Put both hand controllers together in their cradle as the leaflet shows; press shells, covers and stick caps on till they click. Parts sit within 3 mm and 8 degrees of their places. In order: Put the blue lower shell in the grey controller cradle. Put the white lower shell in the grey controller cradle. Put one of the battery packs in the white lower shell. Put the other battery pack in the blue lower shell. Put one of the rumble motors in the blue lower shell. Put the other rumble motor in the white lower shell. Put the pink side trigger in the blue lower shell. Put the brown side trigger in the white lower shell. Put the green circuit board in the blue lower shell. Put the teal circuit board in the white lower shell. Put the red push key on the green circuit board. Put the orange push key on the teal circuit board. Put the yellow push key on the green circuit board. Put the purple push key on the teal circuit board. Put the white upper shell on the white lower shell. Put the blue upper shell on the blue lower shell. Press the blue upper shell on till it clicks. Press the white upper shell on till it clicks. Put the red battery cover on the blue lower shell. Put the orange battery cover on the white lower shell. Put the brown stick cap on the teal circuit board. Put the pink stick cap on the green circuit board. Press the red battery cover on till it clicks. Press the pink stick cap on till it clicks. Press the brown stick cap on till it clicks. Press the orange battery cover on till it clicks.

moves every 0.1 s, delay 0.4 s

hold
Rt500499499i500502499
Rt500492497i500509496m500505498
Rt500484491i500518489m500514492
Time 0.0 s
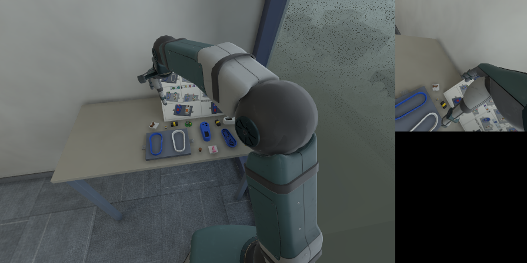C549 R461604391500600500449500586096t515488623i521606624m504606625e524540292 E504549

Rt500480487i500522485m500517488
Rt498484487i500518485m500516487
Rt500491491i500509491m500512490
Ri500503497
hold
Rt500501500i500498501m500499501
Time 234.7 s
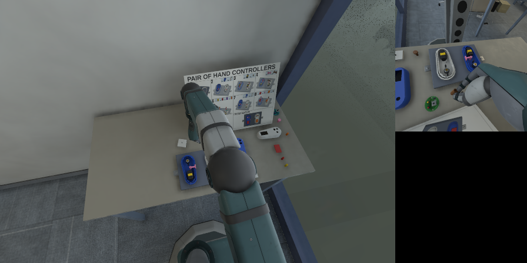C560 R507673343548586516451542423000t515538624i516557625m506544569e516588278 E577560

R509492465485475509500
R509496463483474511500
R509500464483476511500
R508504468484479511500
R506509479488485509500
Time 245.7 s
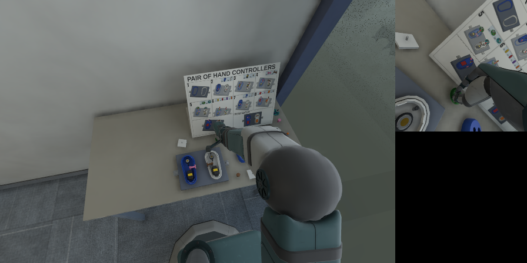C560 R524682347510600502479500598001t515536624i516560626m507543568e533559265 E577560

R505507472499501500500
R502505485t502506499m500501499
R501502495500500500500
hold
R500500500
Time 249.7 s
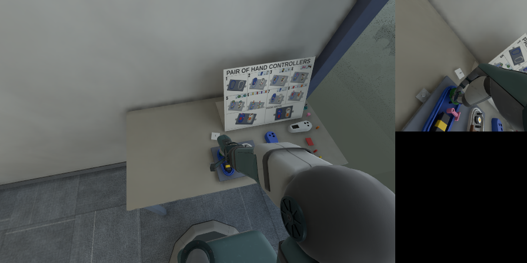C560 R527678328510599502480500598002t516535625i516559626m507544567e534549255 E577560

Rt500502500i500499500
Rt500499500i500501500
Rt500497500i500503500
Rt500497500
Rt500497500
Ri500503500
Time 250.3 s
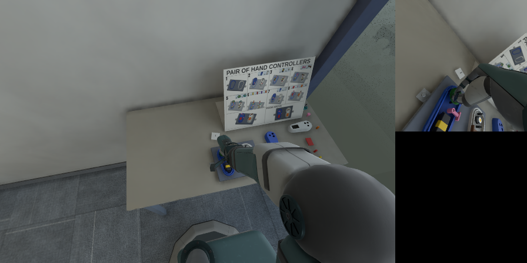C560 R527678328510599502480500598002t516535625i516559626m507544567e534549255 E577560

Ri500501500
Rt501498500
hold
hold
hold
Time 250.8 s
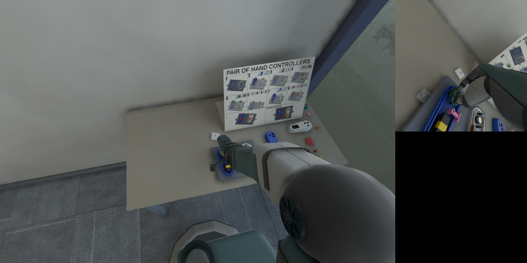C560 R527678328510599502480500598007t515532625i516563625m507544567e534549255 E577560

hold
R500492500t499500500
R501482501
R503474506m500500502
R506472514500500499500t499497500i499504500
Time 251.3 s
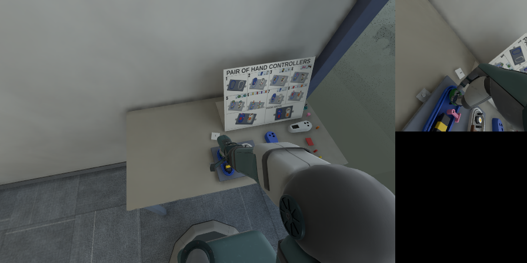C560 R527678328510599502480500598008t516530625i516562626m507544567e534549255 E577560

R511481528501500498500m500500502
R516493539501501498500m500500502
R517503541m500500502
R515507537500501498500m499500502
R512507528m499500502
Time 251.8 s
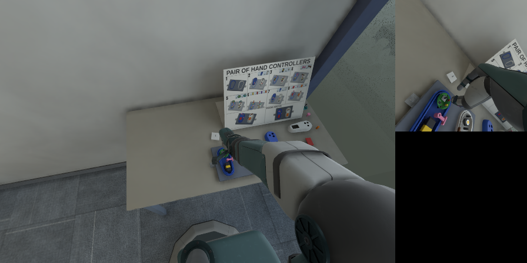C560 R530667335511599502480500598012t515528625i515565626m507544569e536545251 E577560

R509506520m500500502
R505503511
R502500503501500500500m500500502
hold
hold
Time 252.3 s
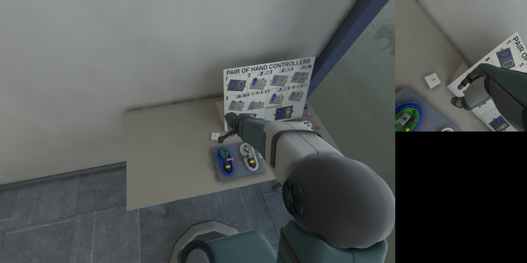C560 R536669351514599502482501598013t515527625i515567626m506544572e538553260 E577560

R500500500
B505500500
B514500500
B525500500
B534500500
